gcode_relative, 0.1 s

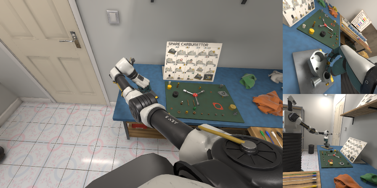R 543 -286 105, -2 -3 -100, -64 -77 4, 17, tips 15 31 123, 24 63 125, 6 63 125, -10 40 61, -22 39 56. Base. Head -26 49. Camera 69 -37 694, 58 -28 -76, -43 -90 0

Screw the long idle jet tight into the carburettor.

G91 G1 X0.0 Y0.0 Z0.0 A-0.2 B-0.1 C8.7 S22.0
M100 (thumb) 1.0 -1.5 1.2
M100 (little) 0.1 -0.1 1.2
